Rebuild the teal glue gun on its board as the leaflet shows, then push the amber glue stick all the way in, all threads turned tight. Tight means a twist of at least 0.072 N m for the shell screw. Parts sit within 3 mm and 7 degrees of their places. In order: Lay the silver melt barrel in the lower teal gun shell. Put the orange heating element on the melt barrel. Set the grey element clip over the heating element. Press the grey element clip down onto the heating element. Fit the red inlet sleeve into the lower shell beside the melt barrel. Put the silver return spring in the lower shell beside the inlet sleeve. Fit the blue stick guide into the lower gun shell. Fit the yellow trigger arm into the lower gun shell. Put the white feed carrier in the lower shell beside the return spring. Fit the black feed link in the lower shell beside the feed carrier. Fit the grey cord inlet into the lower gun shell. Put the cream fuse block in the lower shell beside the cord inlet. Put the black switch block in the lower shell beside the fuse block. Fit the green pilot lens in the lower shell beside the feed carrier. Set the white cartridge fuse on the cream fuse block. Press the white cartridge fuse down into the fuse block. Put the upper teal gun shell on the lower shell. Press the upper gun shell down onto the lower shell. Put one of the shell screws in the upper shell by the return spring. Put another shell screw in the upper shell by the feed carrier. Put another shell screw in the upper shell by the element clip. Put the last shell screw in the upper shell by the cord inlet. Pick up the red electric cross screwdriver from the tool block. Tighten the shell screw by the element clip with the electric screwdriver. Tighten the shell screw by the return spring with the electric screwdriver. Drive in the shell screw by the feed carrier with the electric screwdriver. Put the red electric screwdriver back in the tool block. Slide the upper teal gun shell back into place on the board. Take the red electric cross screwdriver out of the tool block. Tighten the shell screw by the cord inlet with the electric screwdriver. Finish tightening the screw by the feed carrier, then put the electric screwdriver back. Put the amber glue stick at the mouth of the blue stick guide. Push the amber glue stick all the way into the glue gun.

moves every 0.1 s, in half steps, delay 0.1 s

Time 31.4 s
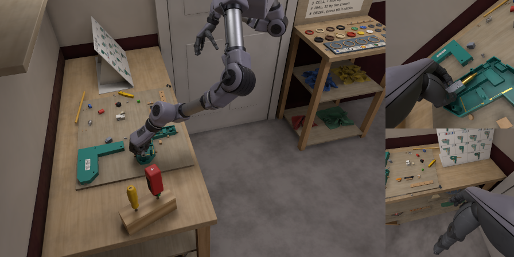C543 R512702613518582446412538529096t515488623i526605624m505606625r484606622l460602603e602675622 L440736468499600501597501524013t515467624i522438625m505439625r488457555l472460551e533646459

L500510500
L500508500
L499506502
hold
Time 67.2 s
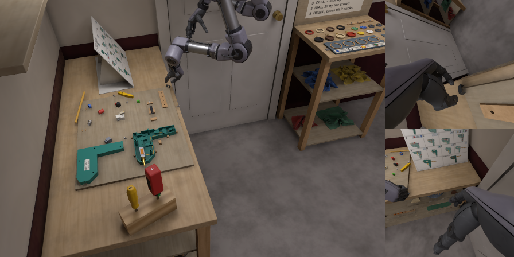C543 R501702662518582446412538529096t515488623i526605624m505606625r484606622l460602603e591675670 L461739599440578516432461438013t515474624i522434625m505456574r489460566l473462559e548675561

L493522493t500501500
L496514495
L497506498
hold
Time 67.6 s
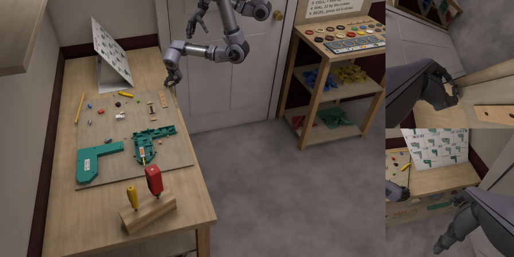C543 R501702662518582446412538529096t515488623i526605624m505606625r484606622l460602603e591675670 L460743598441579515431461439015t515475624i522434625m505456574r489460566l473462560e545676561

Li500497500
Li500497501
hold
L500500500i500496501
L500500500
L500500500i500496501
Li500496501
Li500496501
Li500496501
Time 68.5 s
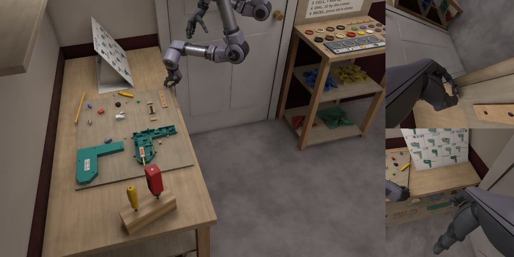C543 R500702662518582446412538529096t515488623i526605624m505606625r484606622l460602603e591675670 L459743598441579515431461439015t515475624i522433626m505456574r489460566l473462560e545676560

Li500499500
Lt500496500i500504500
Li500505500
Lt500496500
Lt500497500i500505500
Lt500497499i499505498
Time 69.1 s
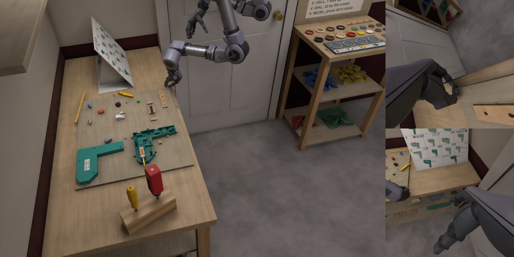C543 R501702662518582446412538529096t515488623i526605624m505606625r484606622l460602603e591675670 L460743598441580515431461439010t515471624i522437626m505456574r489460566l473462560e545676561

Lt502483495i499517493m500500498r500500498l500500498
Lt503471489i498527486m500500497r500500497
Lt504468487i497529485m500500497r500500497l500500497
Li498529484m500500497r500500497
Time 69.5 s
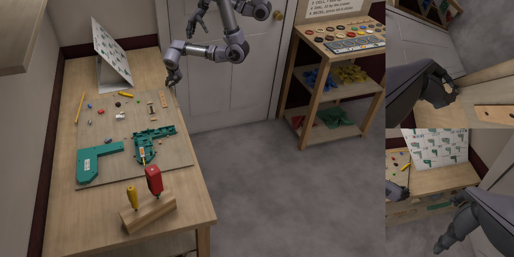C543 R501702662518582446412538529096t515488623i526605624m505606625r484606622l460602603e591675670 L460743598441579515431461439002t513466623i521441624m505456572r489460564l473462558e545676561

Lt506474489i497532483m500500497r500500497l500500498
Lt507478491i497534481m500500497r500500497l500500498
Lt507478490i497530484m500500497r500500497l500500498
L496508495t507486494i499510494m500500497r500499497l500499498
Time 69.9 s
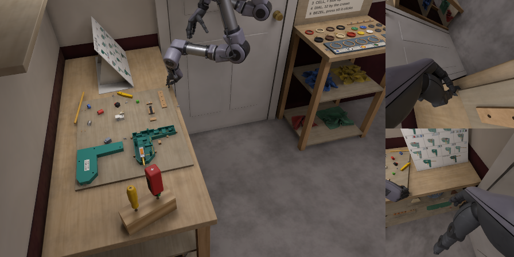C543 R501702662518582446412538529096t515488623i526605624m505606625r484606622l460602603e591675670 L460742598441579515432461439000t510456620i520459617m505456568r489460560l473462555e546676561

L503500499t508488494i500502498m500500497l500499498
L506492502t506513506i502480510m500501506r500500506l500500504
L503486499t505513506i501485510m500500509r500501508l500501506
Lt505515506i501487508
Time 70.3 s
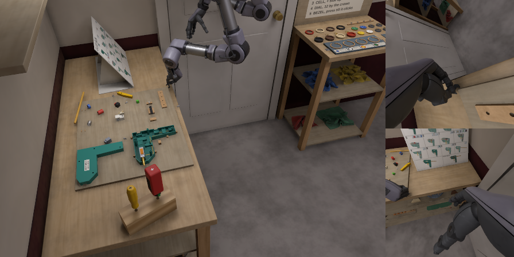C543 R501702662518582446412538529096t515488623i526605624m505606625r484606622l460602603e591675670 L460741598441579515431461439000t510455620i520457619m505457569r489460561l473462556e545676560

Li501491506r500500503
L500500500t505506502i501494503
Lt505501500i500498501m500500499r500500499
Lt504506501i501489503r500500499
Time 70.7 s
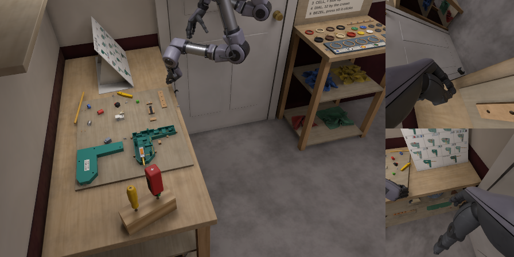C543 R501702662518582446412538529096t515488623i526605624m505606625r484606622l460602603e591675670 L460740598441579515431461439000t510457621i520459621m505456574r489460566l473463559e545676560

Lt504515502i502477505r500499500
Lt503521503i502470506m500500501r500500501
Lt503521504i503471506
Li501488501
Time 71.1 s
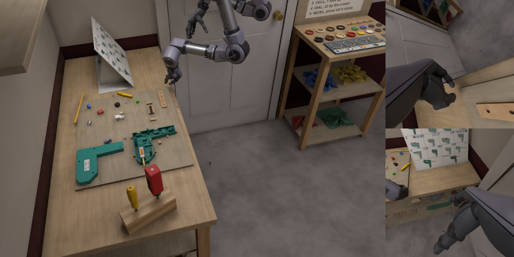C543 R501702662518582446412538529096t515488623i526605624m505606625r484606622l460602603e591675670 L460740598441579515431461439011t513472623i522436626m505456574r489460566l473463559e545676560

hold
Lt501501500
Lt501500500i500501500
hold
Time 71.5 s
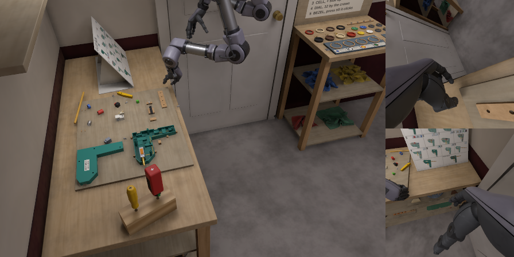C543 R501702662518582446412538529096t515488623i526605624m505606625r484606622l460602603e591675670 L460740598441579515431461439020t514478624i523429626m505456574r489460566l473463559e545676560

L499496502t501499500
L496482510
L493472515
L494480510
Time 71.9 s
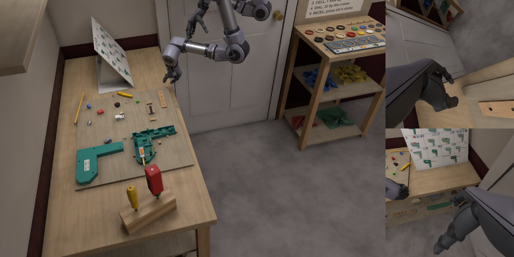C543 R501702662518582446412538529096t515488623i526605624m505606625r484606622l460602603e591675670 L459738599441579515431461439019t515477624i523430626m505456574r489460566l473463559e545676561

hold
hold
hold
hold
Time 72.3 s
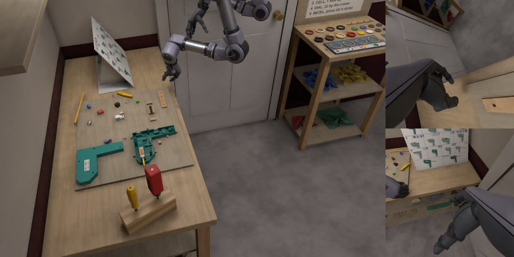C543 R501702662518582446412538529096t515488623i526605624m505606625r484606622l460602603e591675670 L458736600441579515431461439019t515477624i523430626m505456574r489460566l473463559e545676562

L510492492499478487500
L520484484494456475500
L523488482493446470500
L523494482493444470500
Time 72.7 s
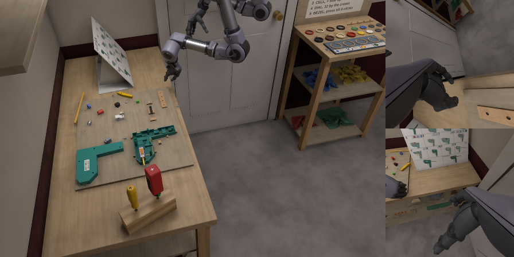C543 R501702662518582446412538529096t515488623i526605624m505606625r484606622l460602603e591675670 L461734597449586501441466426019t515477624i523430626m505456574r489460566l473463559e546676563

L523498479493442470500
L523500479492442471500
L521502478491442473500
L521504478493442474500
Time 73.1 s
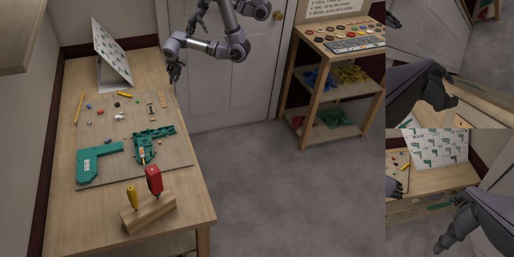C543 R501702662518582446412538529096t515488623i526605624m505606625r484606622l460602603e591675670 L467734592474594479471472408019t515477624i523430626m505456574r489460566l473463559e547676563

L522506476493442474500
L523506474490438475500
L523506474491438477500
L522506476492440479500
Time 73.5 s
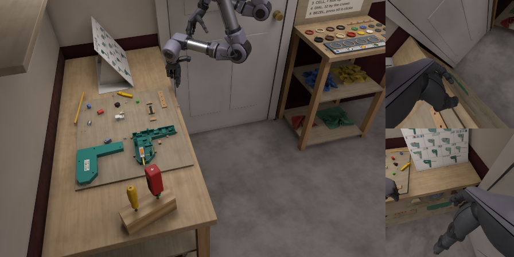C543 R501702662518582446412538529096t515488623i526605624m505606625r484606622l460602603e591675670 L473735586504595468508468406019t515477624i523430626m505456574r489460566l473463559e547675560

L522508473491440477500
L522510473490440479500
L524510473490438482500
L524510470489438484500
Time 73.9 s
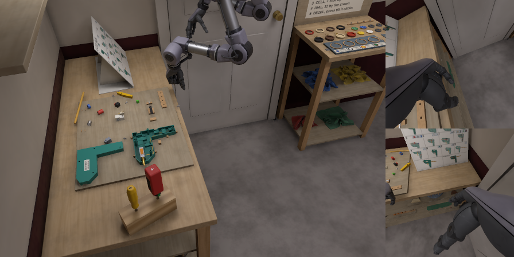C543 R501702662518582446412538529096t515488623i526605624m505606625r484606622l460602603e591675670 L479737581533590470542458420019t515477624i523430626m505456574r489460566l473463559e548673554

L524510470489436484500
L524512470489436484500
L526512469488438485500
L526512469487438487500
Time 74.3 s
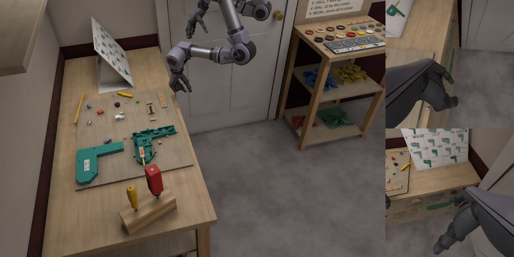C543 R501702662518582446412538529096t515488623i526605624m505606625r484606622l460602603e591675670 L485739575554582484568446450019t515477624i523430626m505456574r489460566l473463559e549669546

L528514468489436488500
L528514468488436490500
L529514469486438491500
L531514470486438491500
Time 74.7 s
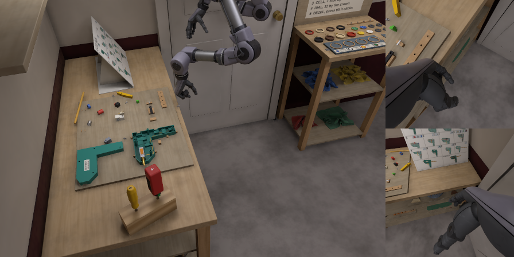C543 R501702661518582446412538529096t515488623i526605624m505606625r484606622l460602603e591675670 L492742569564577505577437491019t515477624i523430626m505456574r489460566l473463559e553664539

L530516467485436493500
L530516467485438493500
L531516470486438496500
L532516468485436498500
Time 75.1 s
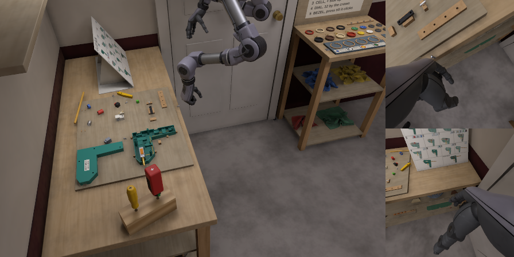C543 R501702662518582446412538529096t515488623i526605624m505606625r484606622l460602603e591675670 L498745563561575527568434532019t515477624i523430626m505456574r489460566l473463559e557659534

L535518468485436498500
L534520469485438498500
L535522470484436499500
L535524470483436501500
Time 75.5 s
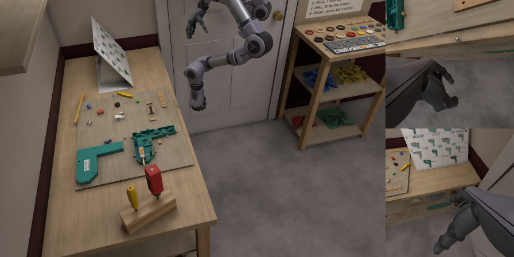C543 R501702662518582446412538529096t515488623i526605624m505606625r484606622l460602603e591675670 L505749556544578544542438567019t515477624i523430626m505456574r489460566l473463559e562654533

L537526471482438503500
L535530470483438504500
L536536473482438505500
L534544472482438505500
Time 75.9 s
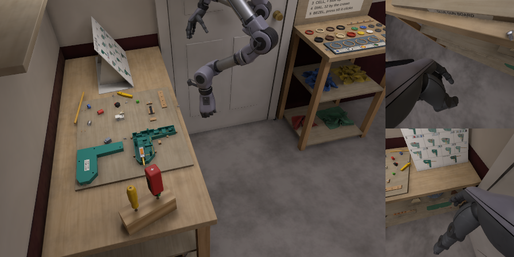C543 R501702662518582446412538529096t515488623i526605624m505606625r484606622l460602603e591675670 L512756550521585549507448585019t515477624i523430626m505456574r489460566l473463559e568651535

L530556479485448505500
L521560485490464505500
L511540493493480503500
hold
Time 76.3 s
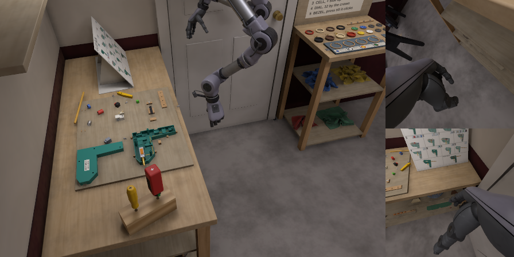C543 R501702662518582446412538529096t515488623i526605624m505606625r484606622l460602603e591675670 L517768546501589545479457588019t515477624i523430626m505456574r489460566l473463559e569654542

hold
hold
hold
B499499495
B496498487
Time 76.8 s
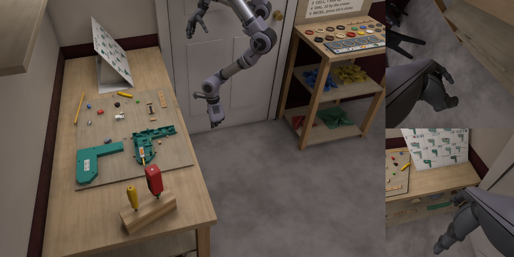C543 R501702662518582446412538529096t515488623i526605624m505606625r484606622l460602603e591675670 L517768546501590544478457588019t515477624i523430626m505456574r489460566l473463559e569655543

B493497478
B491495469
B489494460
B486493452
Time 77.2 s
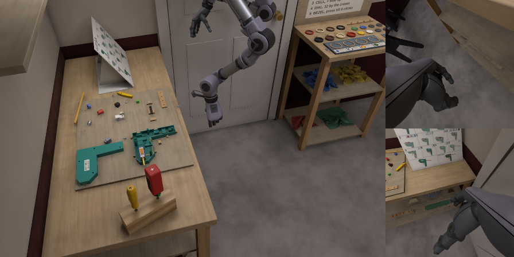C543 R507702665514582445415538536096t515488623i526605624m505606625r484606622l460602603e596675668 L515768549504590544485457589019t515477624i523430626m505456574r489460566l473463559e567655542

B484492445
B482491438
B480491431
B479490428
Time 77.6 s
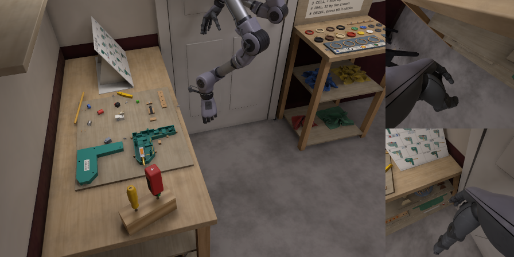C543 R522702672504582443422538550096t515488623i526605624m505606625r484606622l460602603e610675660 L510768556511590542500457590019t515477624i523430626m505456574r489460566l473463559e560655540

L501500498 B478490423
B477489420
B476489418
B476489419
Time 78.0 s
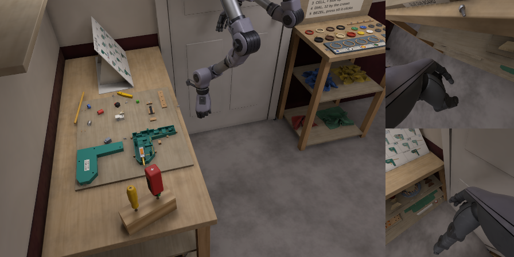C543 R544702676491582444436538566096t515488623i526605624m505606625r484606622l460602603e626675644 L505768566521590538521457588019t515477624i523430626m505456574r489460566l473463559e551655539

B476489418
B477489419
B477490422
B478490427
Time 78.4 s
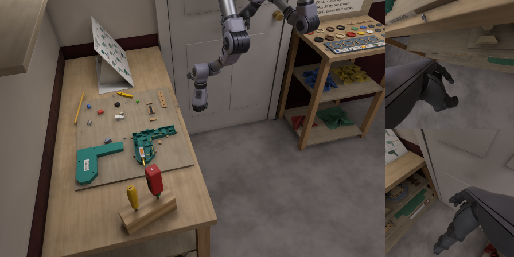C543 R568702675477582448454538580096t515488623i526605624m505606625r484606622l460602603e640675624 L503768578530590532542457580019t515477624i523430626m505456574r489460566l473463559e541655541

B480491431
B482491437
B483492441
B486493449
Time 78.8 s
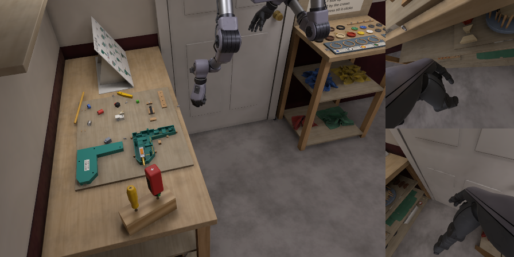C543 R587702670467582453471538588096t515488623i526605624m505606625r484606622l460602603e647675605 L504768588536590525558457570019t515477624i523430626m505456574r489460566l473463559e533655544

B488494457
B490495466
B492496474
B495497483
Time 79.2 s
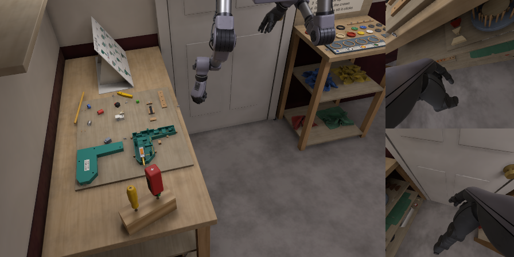C543 R598702665462582458482538591096t515488623i526605624m505606625r484606622l460602603e649675591 L505768594539590521566457562019t515477624i523430626m505456574r489460566l473463559e528655547

B498499492
B500500496
B502499493
B503498486
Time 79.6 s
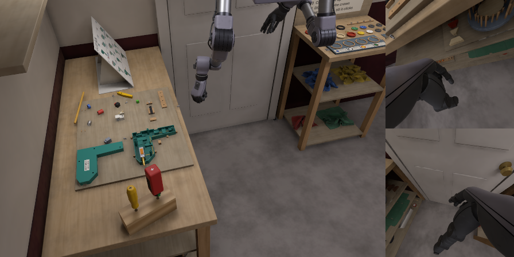C543 R600702664461582459485538591096t515488623i526605624m505606625r484606622l460602603e650675588 L505768595539590520567457560019t515477624i523430626m505456574r489460566l473463559e527655548

B503498479
B504498472
B505498466
B506497460
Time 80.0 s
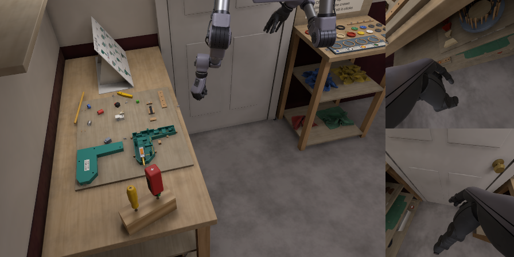C543 R604702665458582462491538592096t515488623i526605624m505606625r484606622l460602603e649675586 L505768603540590517571457555019t515477624i523430626m505456574r489460566l473463559e524655553

B507496455
B508495449
B509495445
B510495439
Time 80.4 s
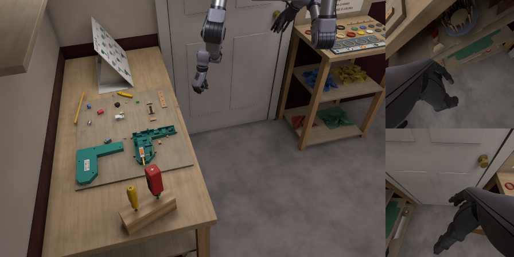C543 R614702665453582468504538592096t515488623i526605624m505606625r484606622l460602603e647675582 L507768618542590511579457545019t515477624i523430626m505456574r489460566l473463559e519655566

B510494434
B511494430
B511494427
B512493423
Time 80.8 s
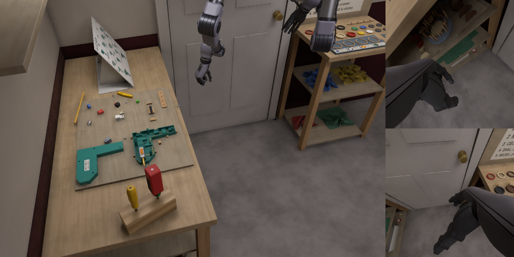C543 R628702664447582478523538589096t515488623i526605624m505606625r484606622l460602603e643675575 L513768639544590502586457528019t515477624i523430626m505456574r489460566l473463559e514655585

B512493421
B512493419
B513493418
B513492415
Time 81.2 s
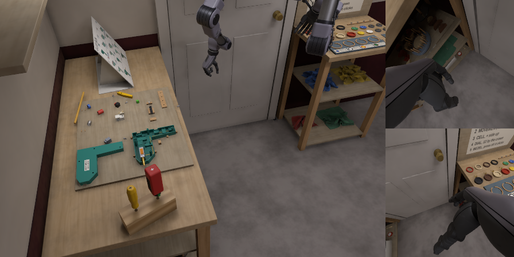C543 R643702659443582491543538581096t515488623i526605624m505606625r484606622l460602603e637675569 L526768662543590492590457507019t515477624i523430626m505456574r489460566l473463559e514655608

B513492415
B513492416
B513492415
B513493417
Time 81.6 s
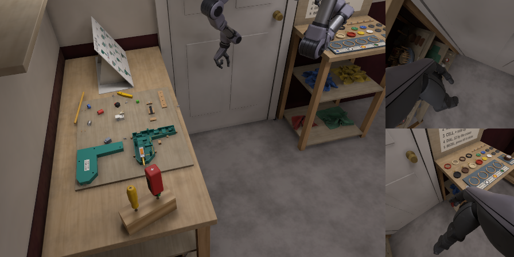C543 R657702649443582506563538568096t515488623i526605624m505606625r484606622l460602603e629675564 L545768682540590481589457483019t515477624i523430626m505456574r489460566l473463559e520655634

B513493417
B512493420
B512493421
B512493422
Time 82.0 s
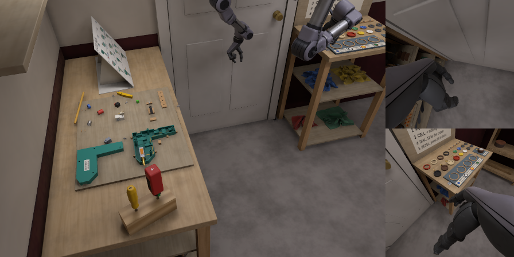C543 R669702637446582520578538550096t515488623i526605624m505606625r484606622l460602603e620675561 L568768696534590472582457462019t515477624i523430626m505456574r489460566l473463559e531655656

B512493426
B511494430
B510494436
B509495438
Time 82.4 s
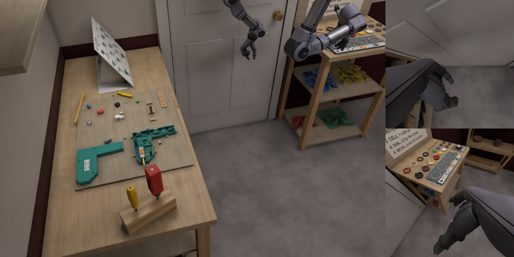C543 R676702624452582531587538532096t515488623i526605624m505606625r484606622l460602603e612675561 L590768704527590465572457445019t515477624i523430626m505456574r489460566l473463559e546655673

B509495443
B508496448
B507496454
B506496460
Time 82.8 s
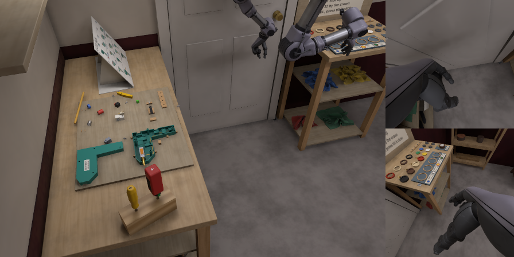C543 R679702614458582539591538517096t515488623i526605624m505606625r484606622l460602603e605675562 L608768706521590461562457434019t515477624i523430626m505456574r489460566l473463559e560655683

B505497466
B505498473
B504499479
B502499485
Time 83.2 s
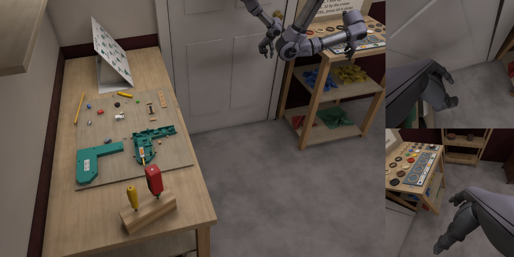C543 R680702607462582542592538509096t515488623i526605624m505606625r484606622l460602603e601675563 L619768706517590460555457428019t515477624i523430626m505456574r489460566l473463559e569655688

B501499492
hold
hold
hold
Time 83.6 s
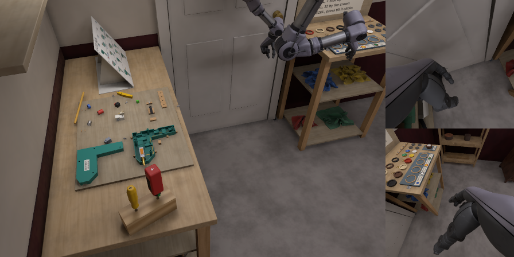C543 R681702606463582543592538507096t515488623i526605624m505606625r484606622l460602603e600675563 L621768706516590459554457427019t515477624i523430626m505456574r489460566l473463559e572655689

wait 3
R500502500 L500502500
R500508500e500508500 L500508500e500508500
R500516500e500518500 L500516500e500516500
R500522500e500524500 L500522500e498524501
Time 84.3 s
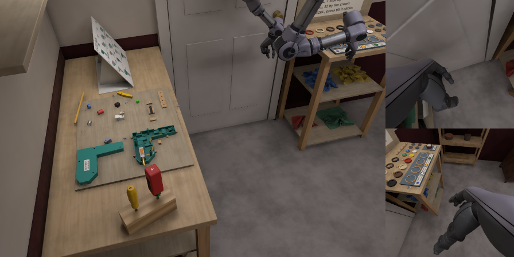C543 R681703606463582543592538507096t515488623i526605624m505606625r484606622l460602603e600676563 L621769706516590459554457427019t515477624i523430626m505456574r489460566l473463559e572656689

R500528500e500530500 L500528500e500528500
R500534500e500536500 L500534500e500534500
R500540500e500540500 L500540500e500540500
R500546500e500542500 L500546500e502544499
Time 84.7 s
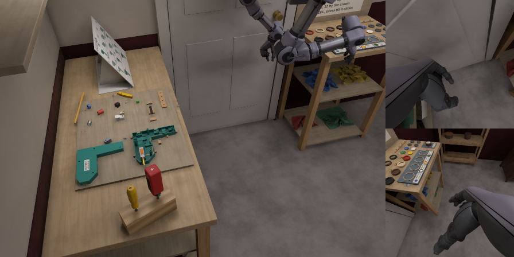C543 R681709606463582543592538507096t515488623i526605624m505606625r484606622l460602603e600682563 L621775706516590459554457427019t515477624i523430626m505456574r489460566l473463559e572662689

R500550500e497540500 L500550500e503546498
R500550500e497540500 L500550500e506546498
R500544500e498540501 L500544500e502542499
R500540500e500542500 L500540500e500540500
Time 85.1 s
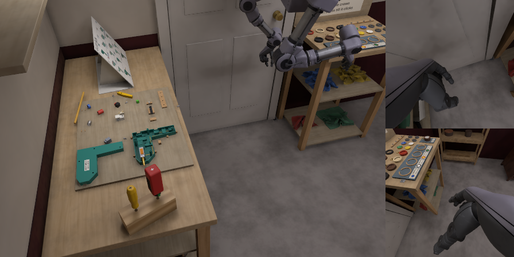C543 R681720606463582543592538507096t515488623i526605624m505606625r484606622l460602603e600691563 L621786706516590459554457427019t515477624i523430626m505456574r489460566l473463559e573672689

R500538500e500542500 L500538500e498540501
R500542500e500542500 L500542500e500542500
R500540500e500540500 L500540500e500540500
R500540500e500540500 L500542500e500542500
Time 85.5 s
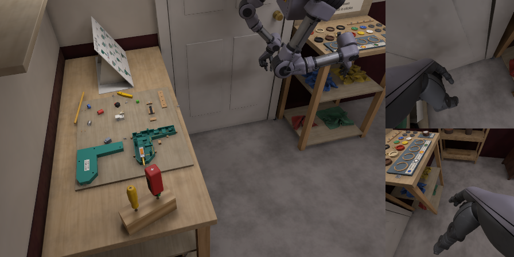C543 R681729606463582543592538507096t515488623i526605624m505606625r484606622l460602603e600700563 L621795706516590459554457427019t515477624i523430626m505456574r489460566l473463559e573681689

R500538500e500540500 L500540500e500540500
R500540500e500542500 L500538500e498540501
R500542500e500542500 L500540500e498540501
R500544500e500542500 L500544500e502544499
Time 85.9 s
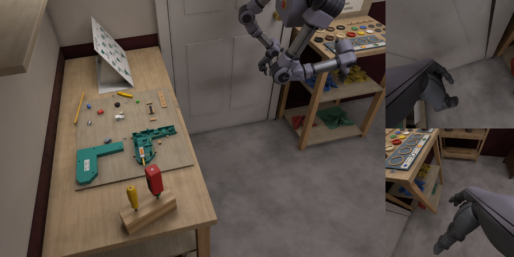C543 R681737606463582543592538507096t515488623i526605624m505606625r484606622l460602603e600708563 L621803706516590459554457427019t515477624i523430626m505456574r489460566l473463559e573690689

R500542500e500540500 L502542499e502542499
R500540500e500540500 L500540500e500540500
R500540500e500542500 L500540500e498540501
R500538500e500542500 L500538500e498540501
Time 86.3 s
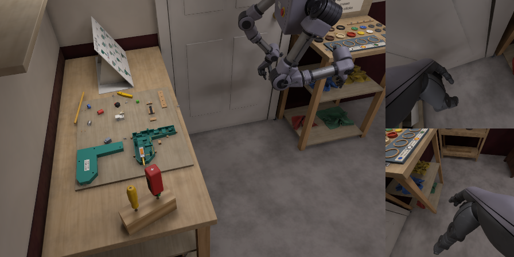C543 R680747606463582543592538507096t515488623i526605624m505606625r484606622l460602603e600717563 L621813706516590459554457427019t515477624i523430626m505456574r489460566l473463559e573699689

R500538500e500542500 L500538500e498540501
R500542500e500542500 L500544500e500542500
R500542500e500542500 L500542500e500542500
R500542500e500542500 L500540500e500542500
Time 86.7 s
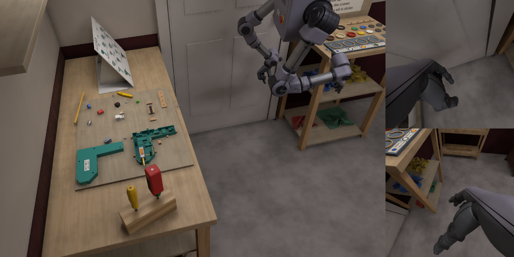C543 R680755606463582543592538507096t515488623i526605624m505606625r484606622l460602603e600727563 L621821706516590459554457427019t515477624i523430626m505456574r489460566l473463559e573708689

R500542500e500542500 L500542500e500542500
R500542500e500542500 L500542500e500542500
R500544500e500542500 L500544500e500544500
R500542500e500542500 L500542500e498542501
